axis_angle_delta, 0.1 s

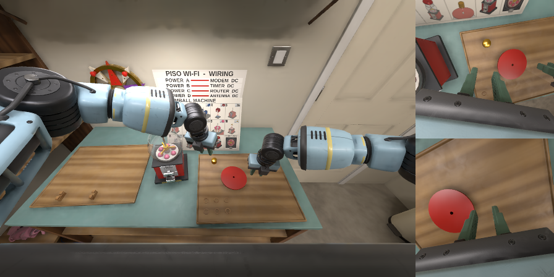R 464 -221 78, 14 -1 -99, -13 -99 -1, 30. L 509 6 175, 18 -18 -97, -38 -92 9, 30. Base. Head 0 44. Camera 121 0 627, 72 0 -70, 0 -100 0

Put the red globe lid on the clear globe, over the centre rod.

right position: -0.1 -0.2 -0.3; rotation: -0.50 -0.63 -0.59 0.4
left position: -1.1 -2.1 -4.9; rotation: 0.40 0.27 0.87 7.4
base: 0.0 0.0 0.0
